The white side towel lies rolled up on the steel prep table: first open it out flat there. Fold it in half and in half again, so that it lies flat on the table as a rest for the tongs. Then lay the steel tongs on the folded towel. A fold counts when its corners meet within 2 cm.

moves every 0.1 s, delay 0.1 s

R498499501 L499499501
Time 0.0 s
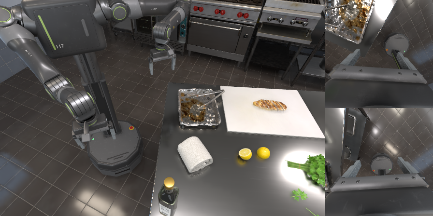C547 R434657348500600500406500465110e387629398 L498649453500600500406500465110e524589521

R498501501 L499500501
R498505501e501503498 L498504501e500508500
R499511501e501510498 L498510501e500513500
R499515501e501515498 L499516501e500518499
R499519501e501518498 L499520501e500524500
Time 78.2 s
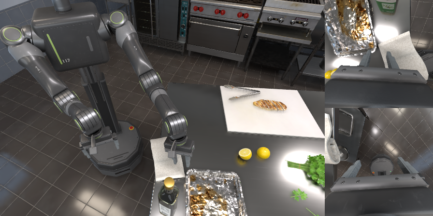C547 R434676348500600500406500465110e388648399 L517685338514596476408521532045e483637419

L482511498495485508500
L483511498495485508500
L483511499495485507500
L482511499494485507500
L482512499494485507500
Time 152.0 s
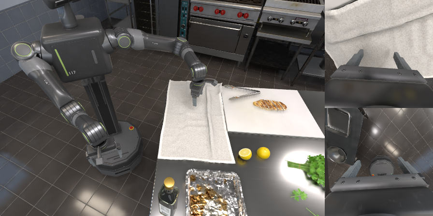C547 R434695348500600500406500465110e387667398 L548694443512599504453509412090e523646511

L460500462495507500500
L461502463495506500500
L466507467496506500500
L472512473497505500500
L482518483498503500500
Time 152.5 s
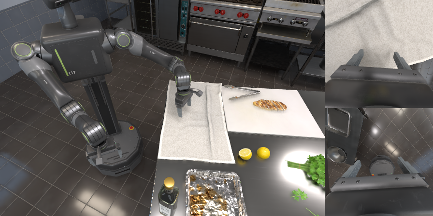C547 R434695348500600500406500465110e387667398 L528696422512599494443502418090e515668493

L491521492
L495523496
L497522497
L498513499
hold
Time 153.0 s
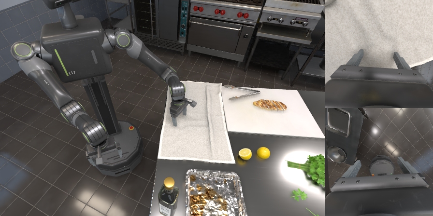C547 R434695349500600500406500465110e387667399 L522708416511599492441500420090e505680488

hold
hold
L495500499
L490500497499499501500
L488500496
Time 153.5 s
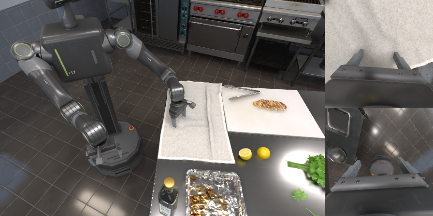C547 R434695349500600500406500465110e387667398 L521709415511599492441500419090e504680487

L489500496500500500500
L489500496
L489500496
L492500498
hold
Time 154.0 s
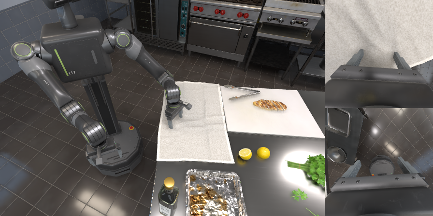C547 R434695348500600500406500465110e387667398 L516709413511599492441500419090e501684484

hold
hold
L503485498497502496500
L509471493494504492490
L519470483493505491460
L528477474493504492460
